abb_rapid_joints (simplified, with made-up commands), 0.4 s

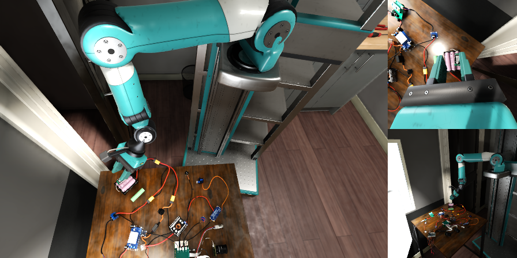R joints 63 82 109 -26 -47 135, 514 -456 793, 55 -41 -73, -54 -84 7, 29. Torso joints 822. Camera 710 -220 1462, -53 -1 -85, -14 99 7
MoveAbsJ [62.7,82.1,108.6,-26.3,-47.4,134.7], v10, fine, tool0;
g_MoveTo 29.2;
Set_torso [822.5];

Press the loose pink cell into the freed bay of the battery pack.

MoveAbsJ [62.6,80.8,110.5,-28.0,-49.3,133.5], v40, fine, tool0;
g_MoveTo 80.1;
